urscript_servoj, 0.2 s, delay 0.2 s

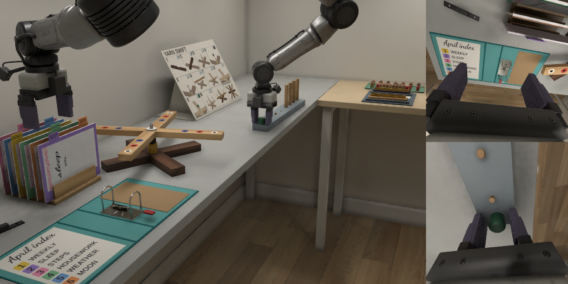R joints -35 41 -19 103 23 -56 120, 128 -367 39, 0 -1 -100, -100 3 0, 41. L joints -12 61 -11 112 54 -81 25, 330 448 239, 0 0 -100, 0 -100 0, 94. Torso joints 752. Base. Camera -456 1215 518, 42 -85 -32, -90 -44 -2
servoj([-0.6169, 0.7192, -0.3255, 1.8061, 0.3965, -0.9836, 2.0922]) # right
rq_move(145) # right
servoj([-0.2105, 1.0725, -0.1931, 1.9633, 0.9507, -1.4070, 0.4406]) # left
rq_move(0) # left
set_torso([0.752])
set_base([0.000, 0.000, 0.0000])

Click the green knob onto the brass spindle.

rq_move(253) # right
set_base([0.000, 0.000, -0.0002])
